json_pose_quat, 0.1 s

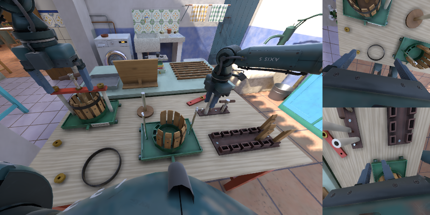R 526 -170 178, 0 0 -100, -93 -36 0, 31. L 369 337 319, -2 1 -100, 26 -96 -1, 110. Base. Head 7 43. Camera 112 10 508, 73 9 -68, 12 -99 0
{"right": {"position": [0.526, -0.170, 0.178], "rotation": [0.002, -0.824, 0.566, -0.001], "gripper": 0.031}, "left": {"position": [0.369, 0.337, 0.319], "rotation": [0.006, -0.991, -0.133, 0.008], "gripper": 0.110}, "base": [0.000, 0.000, 0.000], "head": [0.123, 0.749]}

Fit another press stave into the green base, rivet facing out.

{"right": {"position": [0.527, -0.224, 0.179], "rotation": [-0.002, -0.812, 0.584, -0.004]}, "left": {"position": [0.368, 0.338, 0.319]}}
